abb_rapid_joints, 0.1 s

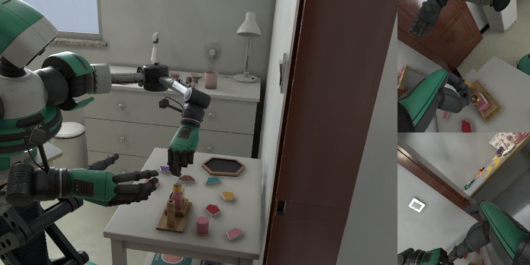R joints 37 20 -2 111 68 -59 62, 583 -93 301, 10 99 -8, 99 -10 -5, 96, tips 15 -12 123, 21 106 124, 4 106 125, -13 107 122, -28 104 102. L joints 96 58 -82 95 114 -67 -47, 526 173 147, 0 -1 -100, -19 98 -1, 3, tips 16 -37 124, 24 -53 125, 6 -56 125, -10 -43 56, -22 -42 51. Torso joints 195. Camera 1058 -648 708, -45 79 -41, 86 51 4
T_ROB_R: MoveAbsJ [36.9,19.8,-2.3,111.1,68.0,-58.9,61.9], vmax, fine, tool0;
T_ROB_R: g_MoveTo 96.0;
T_ROB_R: Set_thumb [14.9,-12.0,123.1];
T_ROB_R: Set_index [21.1,105.6,124.2];
T_ROB_R: Set_middle [3.9,106.3,125.3];
T_ROB_R: Set_ring [-12.5,106.7,121.6];
T_ROB_R: Set_little [-28.1,104.4,102.2];
T_ROB_L: MoveAbsJ [95.8,58.0,-81.7,95.2,114.2,-67.3,-46.5], vmax, fine, tool0;
T_ROB_L: g_MoveTo 2.7;
T_ROB_L: Set_thumb [15.6,-36.6,124.2];
T_ROB_L: Set_index [24.2,-52.8,125.4];
T_ROB_L: Set_middle [5.9,-55.9,125.3];
T_ROB_L: Set_ring [-10.4,-42.5,55.7];
T_ROB_L: Set_little [-21.9,-41.6,50.6];
Set_torso [194.9];

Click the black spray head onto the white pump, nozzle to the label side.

T_ROB_L: MoveAbsJ [95.0,58.2,-81.8,95.3,113.9,-66.7,-47.0], vmax, fine, tool0;
T_ROB_L: g_MoveTo 0.0;
T_ROB_L: Set_thumb [17.0,-49.0,120.1];
T_ROB_L: Set_index [22.4,-46.3,122.7];
T_ROB_L: Set_middle [5.4,-49.3,122.4];
T_ROB_L: Set_ring [-10.6,-42.8,55.4];
T_ROB_L: Set_little [-21.5,-41.6,50.6];
